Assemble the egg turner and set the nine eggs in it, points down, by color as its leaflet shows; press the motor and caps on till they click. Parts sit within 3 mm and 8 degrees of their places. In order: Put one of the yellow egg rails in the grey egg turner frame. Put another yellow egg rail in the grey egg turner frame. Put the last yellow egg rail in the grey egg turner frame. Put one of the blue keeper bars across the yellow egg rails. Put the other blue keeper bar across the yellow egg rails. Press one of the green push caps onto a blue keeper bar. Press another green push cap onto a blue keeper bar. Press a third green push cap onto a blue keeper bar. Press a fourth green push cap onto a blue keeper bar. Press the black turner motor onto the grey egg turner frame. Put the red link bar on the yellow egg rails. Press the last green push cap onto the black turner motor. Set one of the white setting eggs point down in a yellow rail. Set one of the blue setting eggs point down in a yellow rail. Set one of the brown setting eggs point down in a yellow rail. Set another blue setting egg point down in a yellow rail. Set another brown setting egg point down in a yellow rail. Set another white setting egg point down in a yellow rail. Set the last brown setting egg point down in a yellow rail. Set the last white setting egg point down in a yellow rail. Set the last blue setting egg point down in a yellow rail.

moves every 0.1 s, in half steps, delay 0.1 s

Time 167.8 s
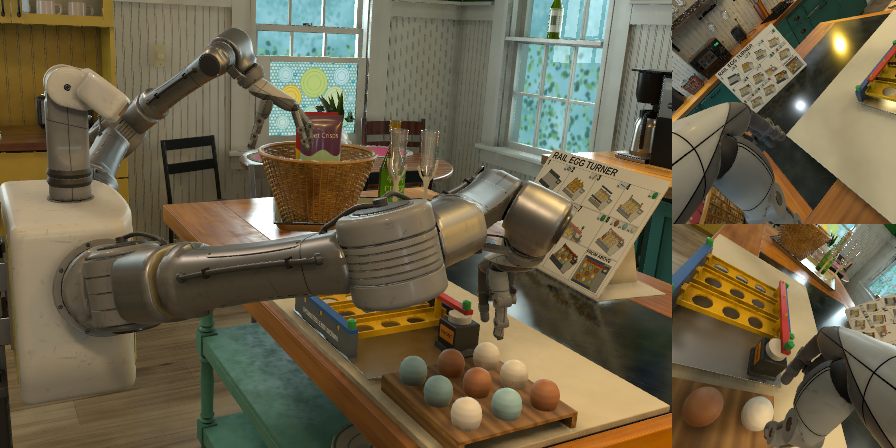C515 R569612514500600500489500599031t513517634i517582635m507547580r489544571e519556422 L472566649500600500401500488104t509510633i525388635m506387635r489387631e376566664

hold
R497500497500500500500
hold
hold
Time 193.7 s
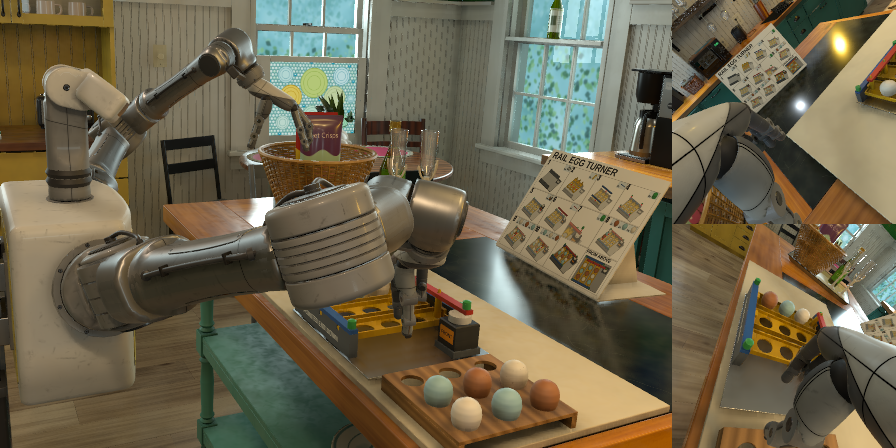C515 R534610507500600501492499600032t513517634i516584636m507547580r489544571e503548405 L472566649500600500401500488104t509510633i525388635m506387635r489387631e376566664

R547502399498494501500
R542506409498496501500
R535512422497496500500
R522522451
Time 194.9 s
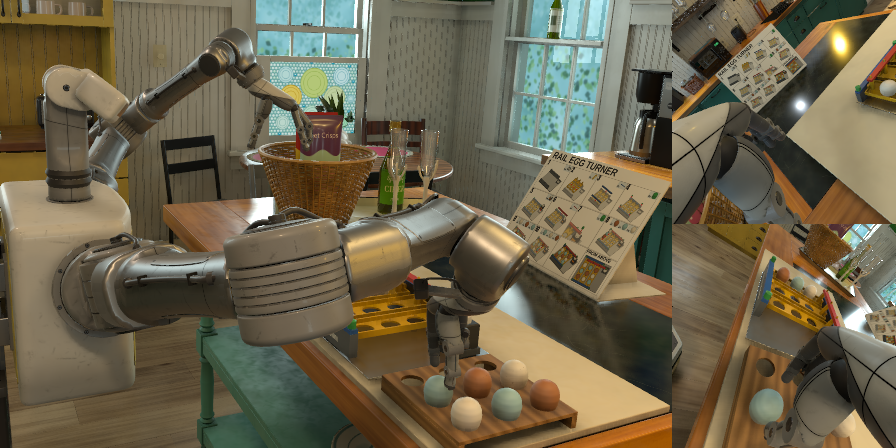C515 R545618483500600500486500599032t513517634i516584636m507547580r489544571e494554394 L472566649500600500401500488104t509510633i525388635m506387635r489387631e377566664

R497534500
R497520500
hold
hold
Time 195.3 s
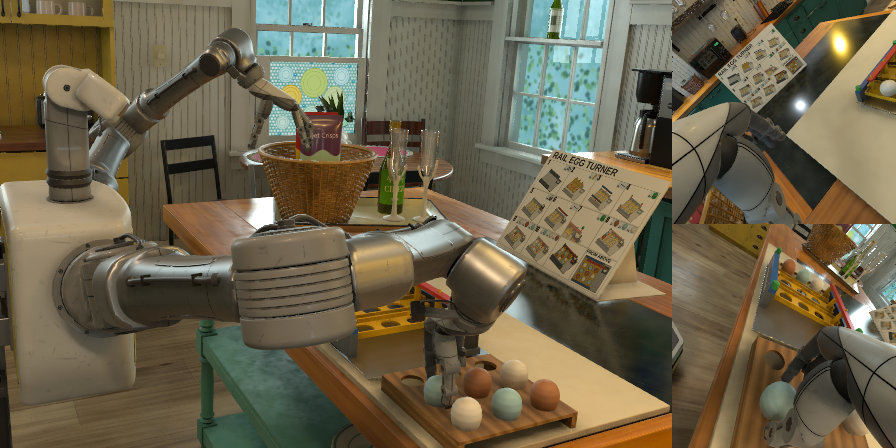C515 R545624483500600500486500599032t513517634i516584636m507547580r489544571e495555395 L472566649500600500401500488104t509510633i525388635m506387635r489387631e377566664

Rt500501500i500498500
Rt501504500i500495500
Ri500495500
Rt501504500i500494500
Rt501503500i500494500
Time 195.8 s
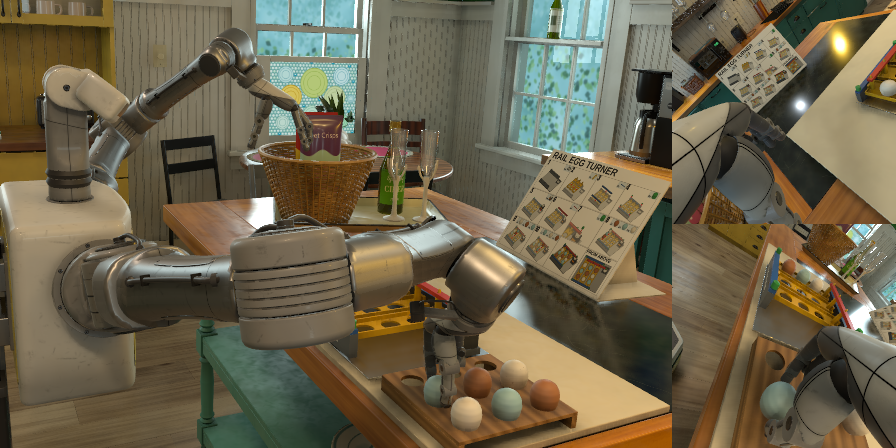C515 R545624483500600500486500599027t514520634i517580636m507547580r489544571e495555395 L472566649500600500401500488104t509510633i525388635m506387635r489387631e377566664

Rt501503500i500494500
Rt501504500i500499499
Ri500494498
Rt500509498i501488497m500500497r500500497
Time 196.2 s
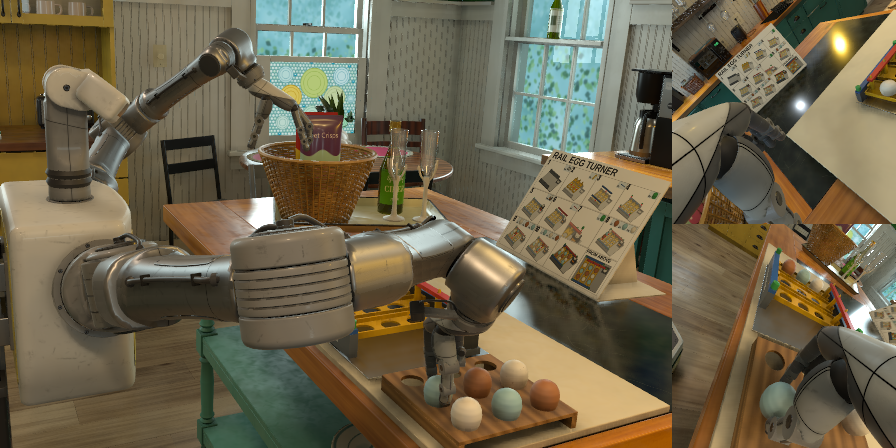C515 R545624483500600500486500599024t514522634i516578636m507547580r489544571e495555395 L472566649500600500401500488104t509510633i525388635m506387635r489387631e377566664

Rt501514497i502484497
R499496498t501514497m500500496r500500497
R499482498t501514497m500500497r500500497
R498466504t500513497m500500497r500500497
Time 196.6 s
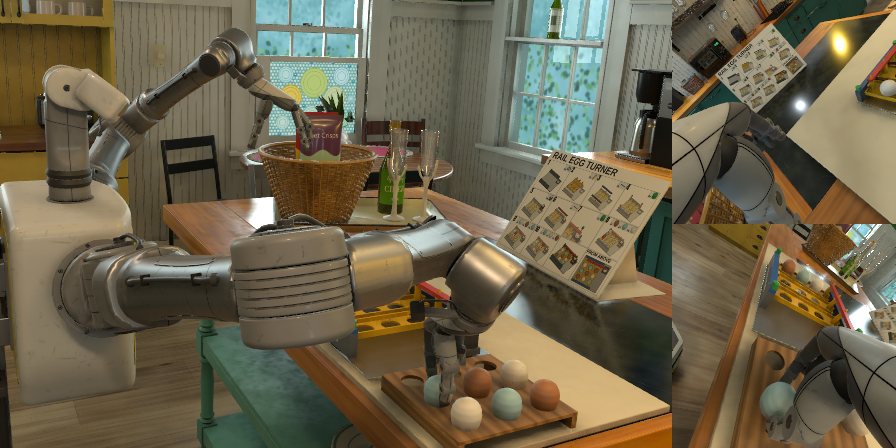C515 R545624483500600500486500599022t514523634i517576635m507547576r489544568e495555395 L472566649500600500401500488104t509510633i525388635m506387635r489387631e377566664

R495456525t501514497m500500497r500500497
R492454550t501514497m500500497r500501497
R491466580t501514498m500500497r500501497e540480545
R489480600t501514498m500500497r500501497e552478561
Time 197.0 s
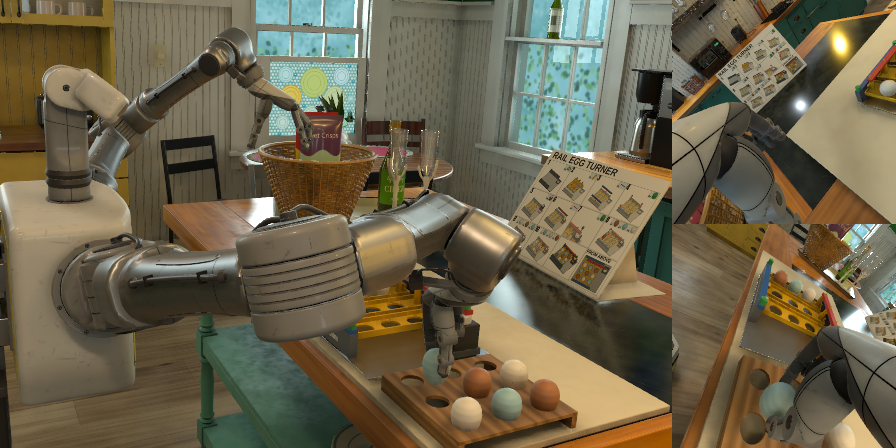C515 R544615490500600500486500599022t514523634i517575635m507547572r489544564e497553397 L472566649500600500401500488104t509510633i525388635m506387635r489387631e377566664

R488486608t501514497m500500497r500501498e556480568
R485488608t501514497m500501497r500501498e553480573
R484488606t501514497r500501499
R484488606t501514497m500501499
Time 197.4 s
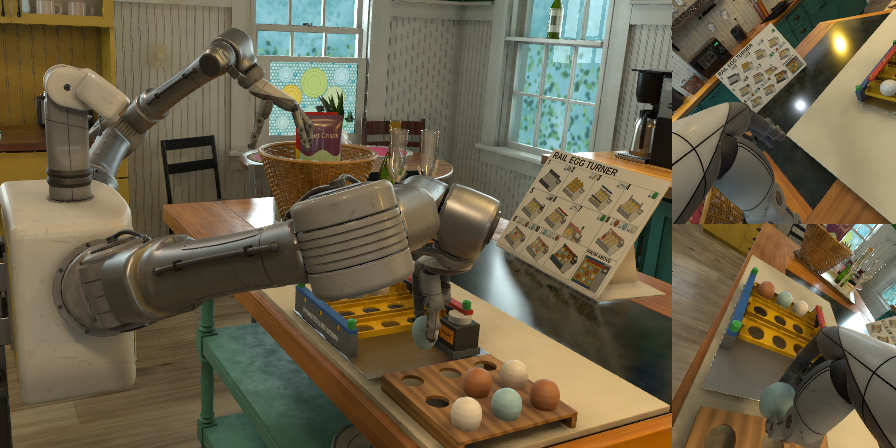C515 R542612514500600499486501599022t514523634i517575635m507548568r489546561e508548411 L472566649500600500401500488104t509510633i525388635m506387635r489387631e376566664

R487486607t501514497
R488488608t501514497e539482592
R488488608t501514497e533480597
R485486608t501514497e529484598
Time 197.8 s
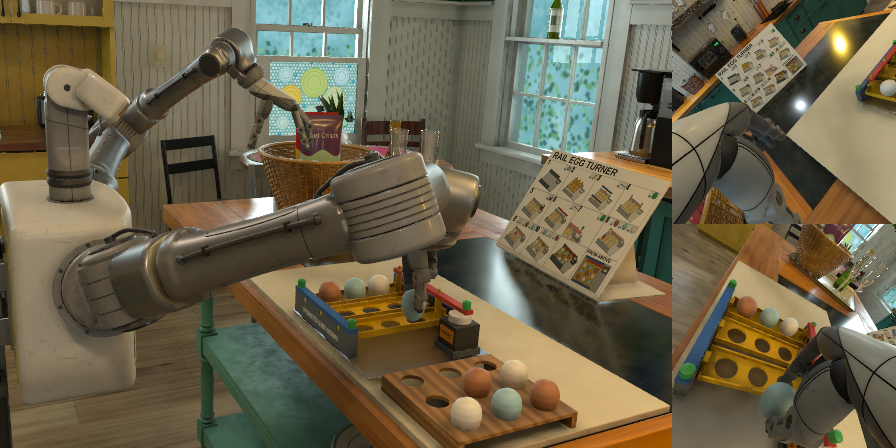C515 R540610537500600499486501599023t514523634i517575635m507548568r489546560e517545429 L472566649500600500401500488104t509510633i525388635m506387635r489387631e377566664

R485488608t501514497e524488599
R487490604t501514497e522494599
R490508589t501514497e517502587
R492528569t501514497
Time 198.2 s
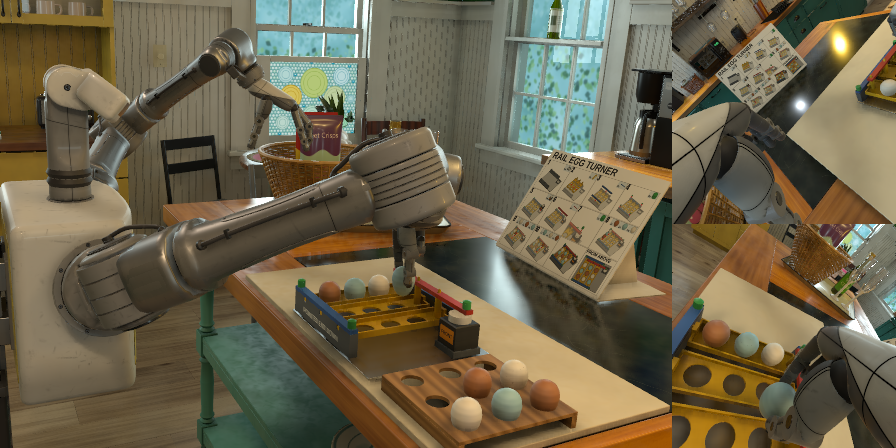C515 R537608561500600499486501599023t514523634i517576635m507548568r489546560e523541450 L472566649500600500401500488104t509510633i525388635m506387635r489387631e376566664

R496536537t501514497
R499532508t501514497
R500518497t501514497
R499506496t501514497
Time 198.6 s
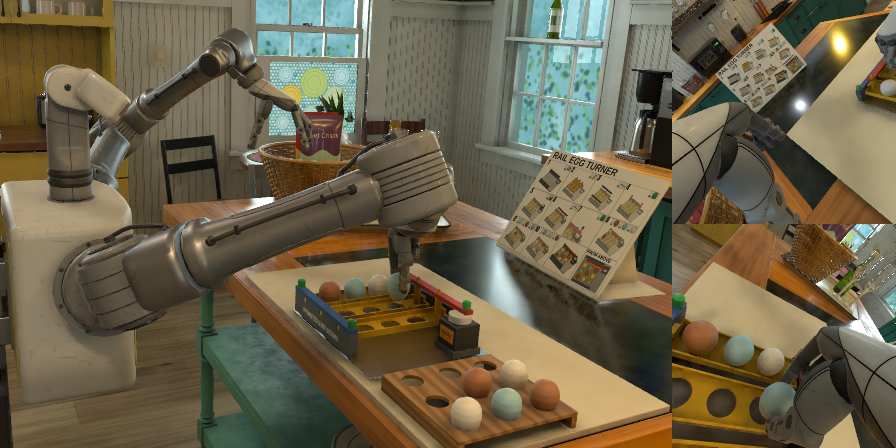C515 R537615568500600499486501599023t514523634i517576635m507548568r489546560e525544460 L472566649500600500401500488104t509510633i525388635m506387635r489387631e376566664

Rt501514497
Rt501514497
R499500498t501514497
R496512498t501514497
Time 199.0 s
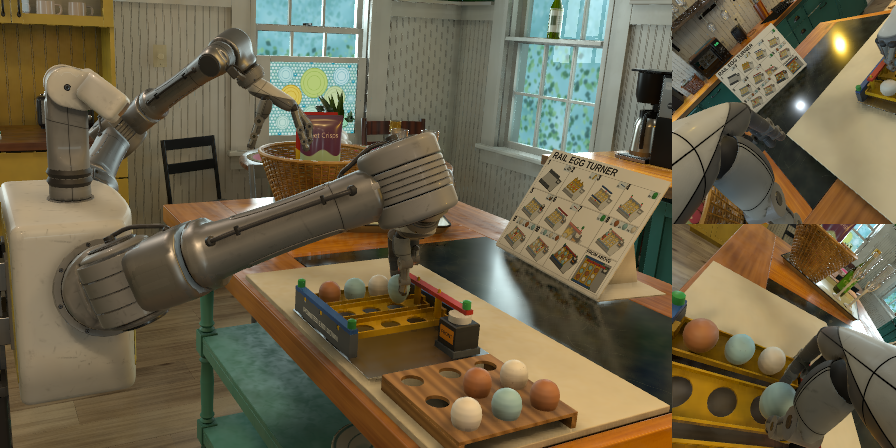C515 R537616568500600500486500599023t514523634i517576635m507548568r489546560e525544459 L472566649500600500401500488104t509510633i525388635m506387635r489387631e376566663

R494524499t501514497
R496528498t501514497
R499524498t501511498i501489498e503508510
R499512498t500504499i500496499
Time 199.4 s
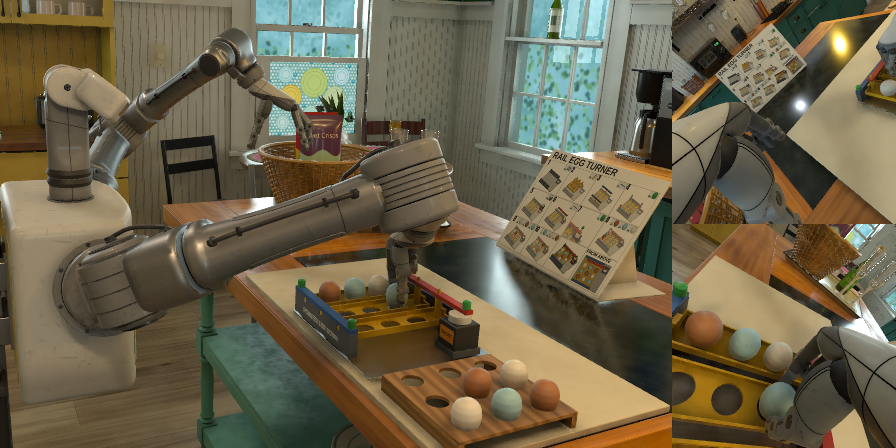C515 R536621568500600500486500599023t514523634i517576636m507548568r489546560e526546460 L472566649500600500401500488104t509510633i525388635m506387635r489387631e376566663

Rt500499500i500501500
hold
Ri500501500
Rt500499500i500501500
Rt499498500i500503500
Rt499495500i500506500m500499504r500499503
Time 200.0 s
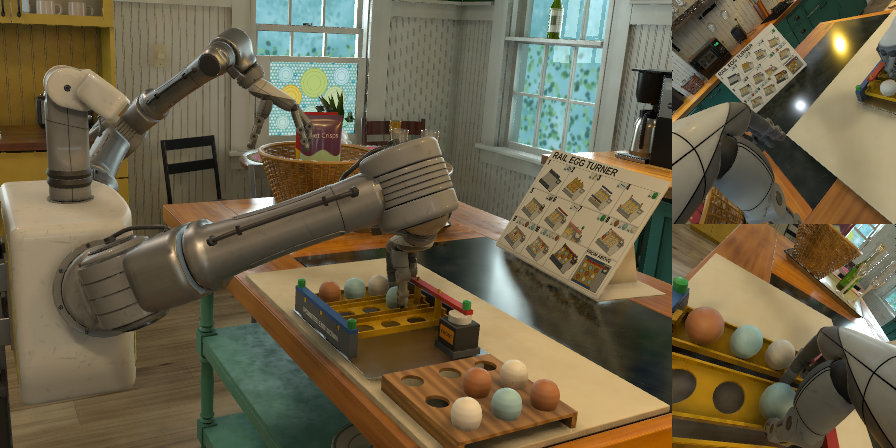C515 R536622568500600500486500599027t514520634i517578636m507548568r489546560e526546461 L472566649500600500401500488104t509510633i525388635m506387635r489387631e376566664

Ri500506500m500498507r500499506
R499500496t500498500m500498508r500499506
Rt500501500m500500507r500499506
Rm500501505r500499505
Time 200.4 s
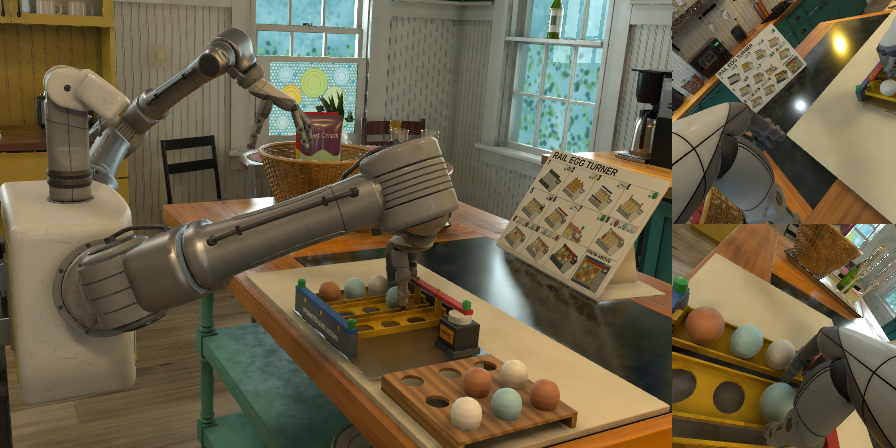C515 R536622568500600500486500599032t513516634i517584636m507546576r489545566e526546461 L472566649500600500401500488104t509510633i525388635m506387635r489387631e376566664

hold
Rm500500502
hold
R499494498r500500501
R499482498
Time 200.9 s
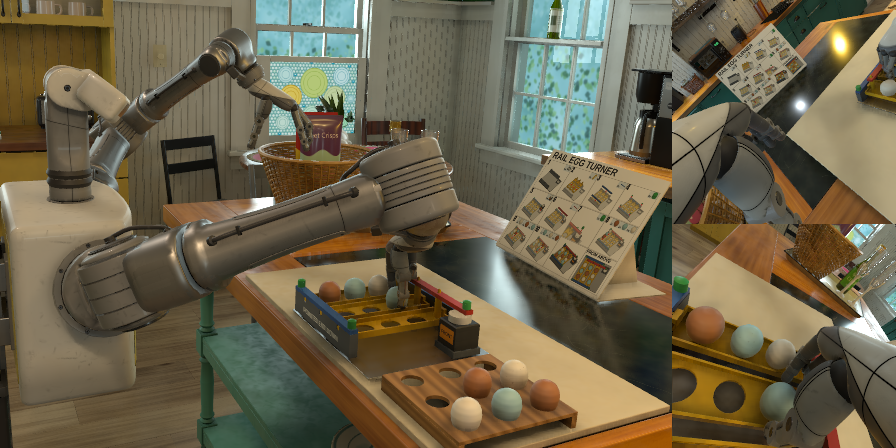C515 R536622568500600500486500599032t513517634i517584636m507547580r489544571e526546461 L472566649500600500401500488104t509510633i525388635m506387635r489387631e376566664

R501464494t500499500
R505446478500502500500
R513438456
R521452428500504500500e488488438
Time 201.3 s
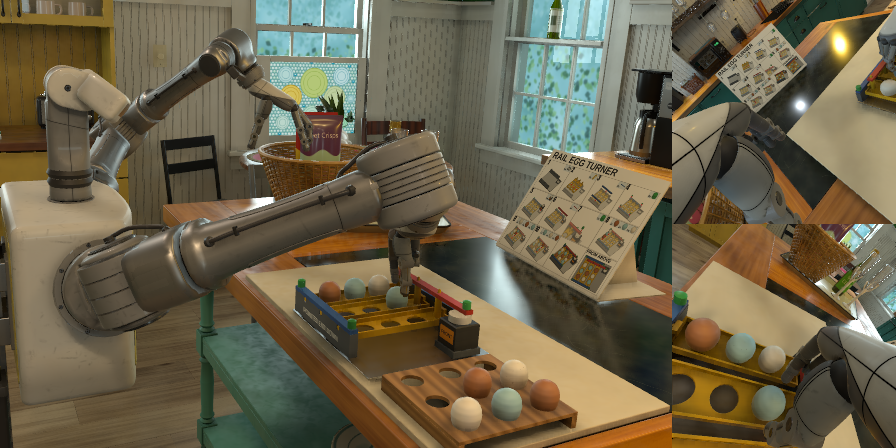C515 R537613565500600500487500599032t513517634i517584636m507547580r489544571e525544458 L472566649500600499401500488104t509510633i525388635m506387635r489387631e376566664

R529474406500506500500e485496422
R531488396498508501500e484506417
R533494395498508501500e481512417
R534494397498506501500e478514420
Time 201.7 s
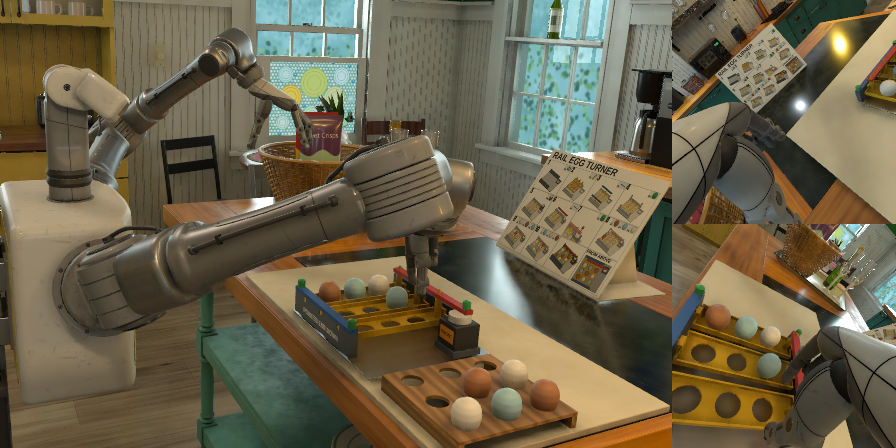C515 R543608546500600500492500600032t513517634i517584636m507547580r489544571e521542441 L472566649500600500401500488104t509510633i525388635m506387635r489387631e376566663

R534494394498506501500e473514424
R533494395498508501500e472514428
R533494395498508501500e470514432
R533496395497508500500e469514437
